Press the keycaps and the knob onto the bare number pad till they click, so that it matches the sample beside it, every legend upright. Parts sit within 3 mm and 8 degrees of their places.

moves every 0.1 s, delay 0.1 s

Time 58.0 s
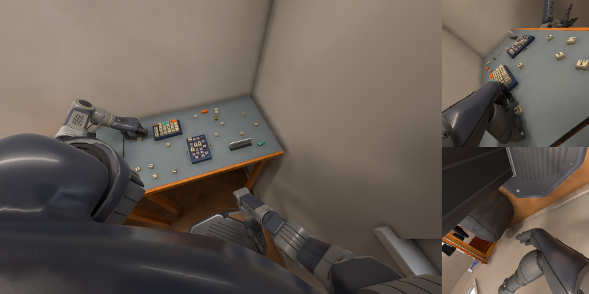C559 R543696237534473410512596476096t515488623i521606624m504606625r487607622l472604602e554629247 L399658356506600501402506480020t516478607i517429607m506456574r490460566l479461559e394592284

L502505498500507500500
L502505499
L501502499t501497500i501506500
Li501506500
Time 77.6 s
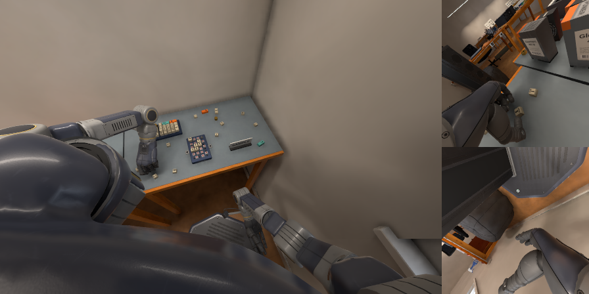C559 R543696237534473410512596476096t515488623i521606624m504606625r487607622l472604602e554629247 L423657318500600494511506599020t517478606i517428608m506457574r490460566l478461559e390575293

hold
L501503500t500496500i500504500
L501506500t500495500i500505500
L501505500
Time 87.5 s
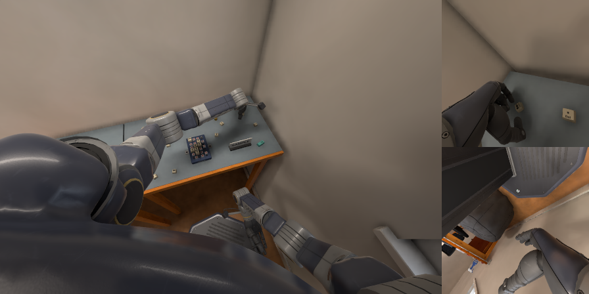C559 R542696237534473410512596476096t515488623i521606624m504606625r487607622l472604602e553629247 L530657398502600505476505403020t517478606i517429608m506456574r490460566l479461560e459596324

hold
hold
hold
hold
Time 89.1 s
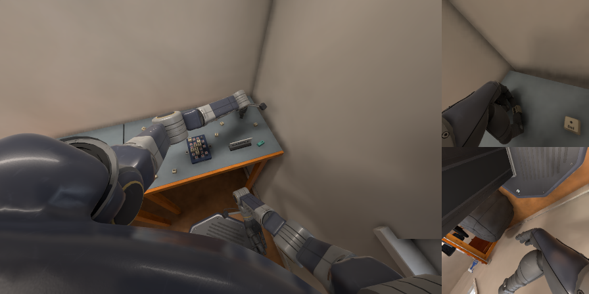C559 R542696237534473410512596476096t515488623i521606624m504606625r487607622l472604602e554629247 L530660399501600506478506403006t517470607i519441609m507456574r490460566l479461560e460597324

L500499499l501500497
L499496498t500496499i500504499m500500497r500500497
L494493494501502500500m500500497r500500497l501499497
L488492489501505500500
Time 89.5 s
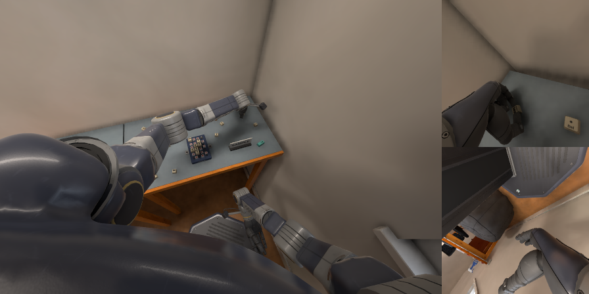C559 R542696237534473410512596476096t515488623i521606624m504606625r487607622l472604602e554629247 L529658398501600506477506403005t518469607i518441609m507456571r490460563l479461557e458597324

L477491482500510500500t500497498i501505498m500500497r500500497l500500498
L468490475500515500500m500500497r500499498l500499498
L460488468500520500500e441509481
L454488462499522500500e437505475
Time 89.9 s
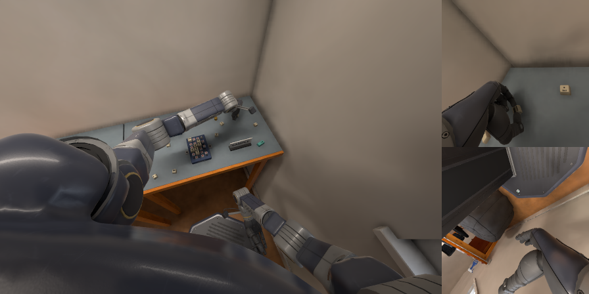C559 R542696237534473410512596476096t515488623i521606624m504606625r487607622l472604602e554629247 L517654388503600506457507410005t518469607i518441609m507456567r490459560l479460554e438602318

L448488457499523500500e436502468
L446489455499524500500e438498462
L445490454499524500500e443492459
L445491454499524501500e448487457
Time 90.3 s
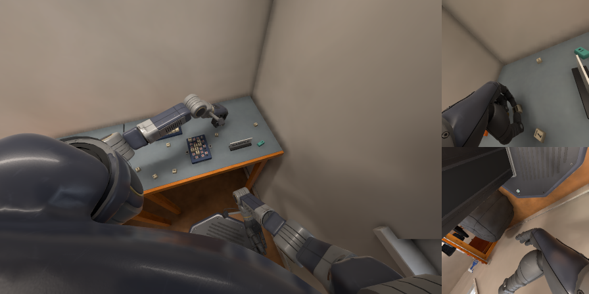C559 R543696237534473410512596476096t515488623i521606624m504606625r487607622l472604602e554629247 L494650370505600505429507430005t518469607i518441609m507456567r490459560l479459554e411602301

L447493456499524501500e456485458
L451496459499523500500e466486460
L458499465499521500500
L465502471499518500500
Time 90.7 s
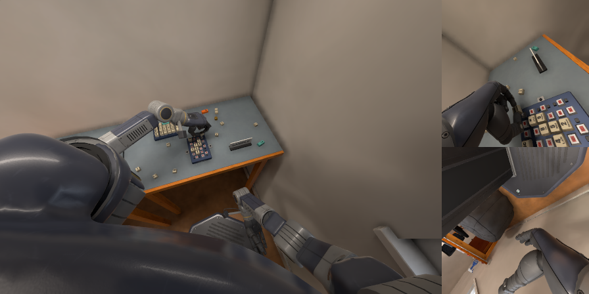C559 R543696237534473410512596476096t515488623i521606624m504606625r487607622l472604602e554629247 L475648354506600504412507454005t518469607i518441609m507456567r490459560l479459554e398597287

L475507479499513500500
L483510486499508500500
L492507492499504501500
hold
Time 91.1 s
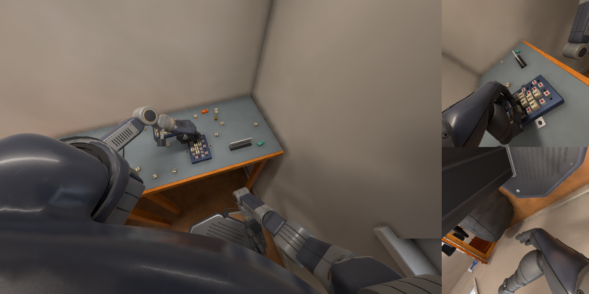C559 R543696237534473410512596476096t515488623i521606624m504606625r487607622l472604602e554629247 L466651346506600502405507469005t518469607i518441609m507456567r490459560l479459554e394597276

hold
L500499499500500500500
hold
hold
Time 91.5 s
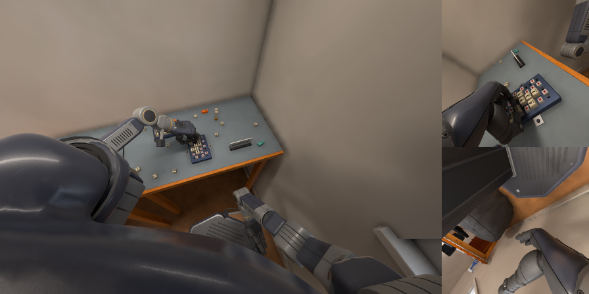C559 R543696237534473410512596476096t515488623i521606624m504606625r487607622l472604602e554629247 L465651346506600502405506470005t518469607i518441609m507456567r490459560l479459554e394597276

L500500500500497500500
L500501500500495500500
L500503499500496500500
L501504499
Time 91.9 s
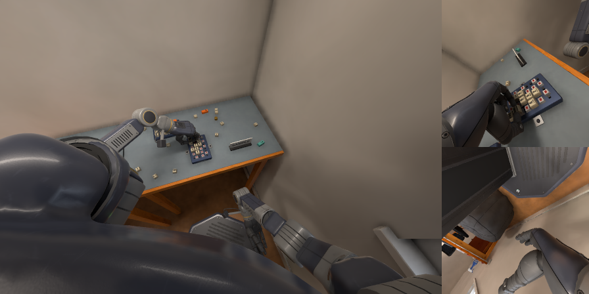C559 R543696237534473410512596476096t515488623i521606624m504606625r487607622l472604602e554629247 L465652346506600502407506465005t518469607i518441609m507456567r490459560l479459554e394597275

L501505499
L501505499
Lt499498498i501506497r500499499
hold
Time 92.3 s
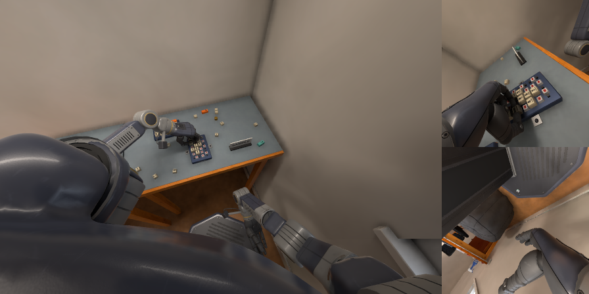C559 R543696237534473410512596476096t515488623i521606624m504606625r487607622l472604602e554629247 L465654346506600502407506465005t518469607i518441609m507456567r490458560l479459554e395598275

hold
Lt499499499i500503499
L500499499t501500500i501500500r500501501
Lt500502500i500498500
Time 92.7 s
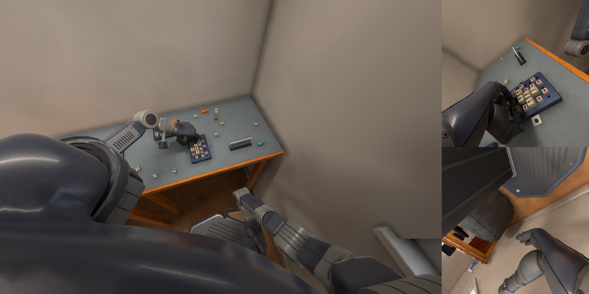C559 R543696237534473410512596476096t515488623i521606624m504606625r487607622l472604602e554629247 L465654346506600502407506465005t518469607i518441609m507456567r490458559l479459554e395598275

Lt500503501i500497500
Lt500503500
Lt500500499i499497500m500500502r500500501l500501501
Lt500498499i500498499m500500505r500500502
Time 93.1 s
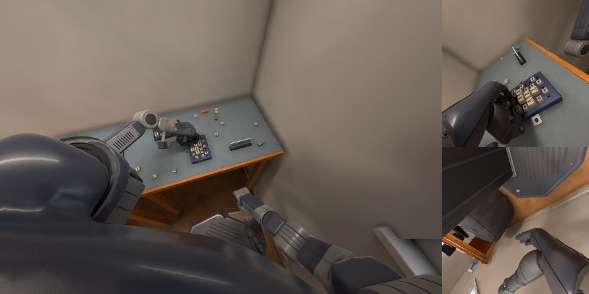C559 R543696237534473410512596476096t515488623i521606624m504606625r487607622l472604602e554629247 L465654346506600502407506465009t518471607i518438609m507456567r491459560l479459554e395598275

L501498499i500499499m500500506l500501502
L501495499500500502500r500500502
L501491499498500505500m500500503r499500502l500500502
L501491499498500505500e495487513
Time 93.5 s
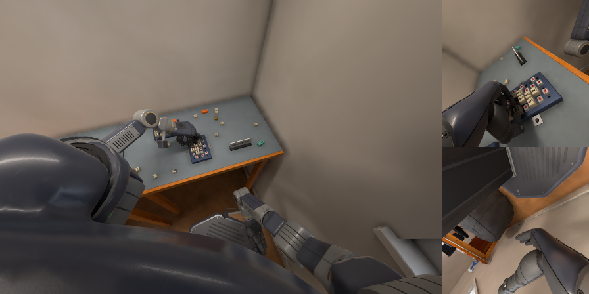C559 R543696237534473410512596476096t515488623i521606624m504606625r487607622l472604602e554629247 L465652346503600501406503465008t518469607i518436608m507457573r490459562l479460556e394597277

Lr500500502l500500502
L500499499500500501500r500500502
Ll500500502
Lr500500502
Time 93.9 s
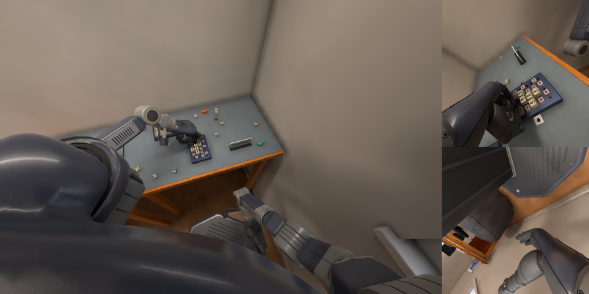C559 R543696237534473410512596476096t515488623i521606624m504606625r487607622l472604602e554629247 L465651346500600500406500465008t518469607i518436608m507457574r490459565l478460558e393594279

L501499498t500495500i501505500r500501501
L501500498r500501501l501501501
L501500498i500505500
L501501498i500506500
Li500505500
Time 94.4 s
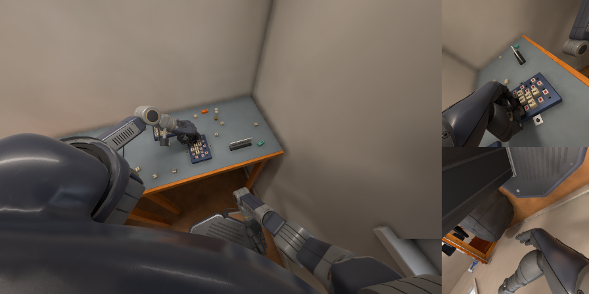C559 R543696237534473410512596476096t515488623i521606624m504606625r487607622l472604602e554629247 L465651346500600500406500465001t518465607i519442608m507457574r490460566l479461560e393594279

L500501499t500499500i501506500
L500501499t500498499i501505499
L501502499t500497499
L501505499t500497500
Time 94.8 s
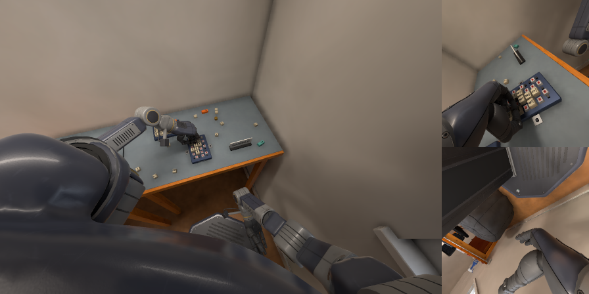C559 R543696237534473410512596476096t515488623i521606624m504606625r487607622l472604602e554629247 L465652346500600500406500465000t518463606i519448608m507457574r490460566l479461560e394595278

L500509499t500496500
L500513498
L499518498t500497501
L499520498
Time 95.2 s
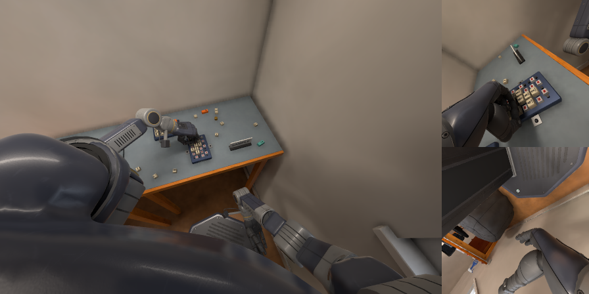C559 R543696238534473410512596476096t515488623i521606624m504606625r487607622l472604602e554629248 L465653347501600501407501464000t517461605i520449605m507457574r490460566l479461560e394596279

Lt500498502
Lt500499502
L500519498
hold
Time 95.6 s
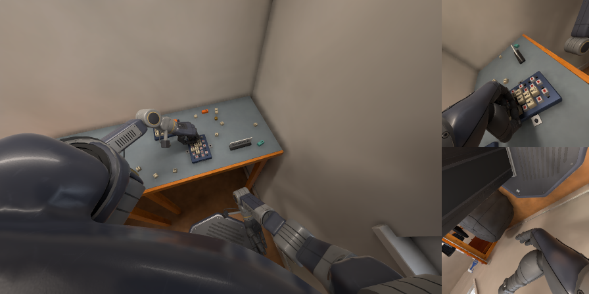C559 R543696238534473410512596476096t515488623i521606624m504606625r487607622l472604602e554629249 L465654348501600501407502464000t517461604i520449604m507457574r490460566l479461560e394597279

L499511498t500511503i497484504
L499496498t499520503i495473503
L499488496499504501500t499524503i495470503
L498486492501511500500t500516502e495490502
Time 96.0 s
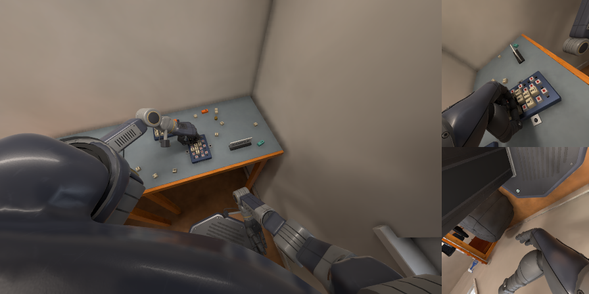C559 R543696237534473410512596476096t515488623i521606624m504606625r487607622l472604602e554629247 L465652346500600500406500465014t517473606i517432607m507457574r490460566l479461560e394595278

L494491483501524500500t500502500i500499500e496489505
L491495475500538499500t500496500i501507500e498490510
L488497470500547498500e500490516
L486499466499552498500e501489519
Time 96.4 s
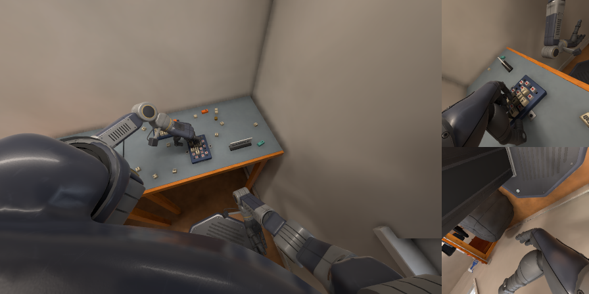C559 R543696237534473410512596476096t515488623i521606624m504606625r487607622l472604602e554629247 L463649340501600500400501498025t517481607i516424608m507457574r490460566l479461560e392592280

L484502463499554499500i500502500e502489521
L484504462498555499500t500499500e503488522
L484506463498554499500e505489523
L485509466498552500500e507490523
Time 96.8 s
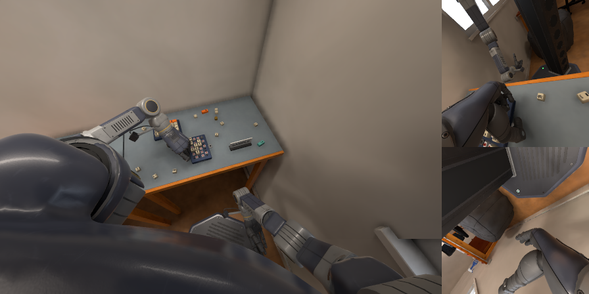C559 R543696237534473410512596476096t515488623i521606624m504606625r487607622l472604602e554629247 L456650325503600498428503570021t517478607i517428607m507457574r490460566l479461560e393587288

L488513473498543500500e508494520
L492517481498530501500e508499515
L495514488499517501500
L498507494500507500500
